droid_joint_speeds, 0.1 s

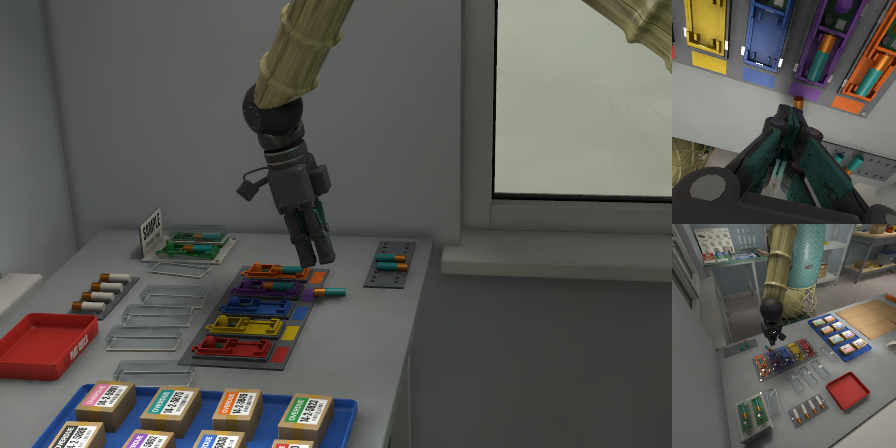R joints 129 1 -20 94 12 -49 146, 726 -418 81, -23 -4 -97, 18 -98 0, 0. Torso joints 509. Base. Camera 188 883 655, 34 -87 -35, -94 -35 -4

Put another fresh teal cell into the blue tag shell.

[0.01, 0.02, 0.00, 0.01, 0.00, 0.01, -0.01, 1.00, 0.000, 0.000, 0.000, 0.00]
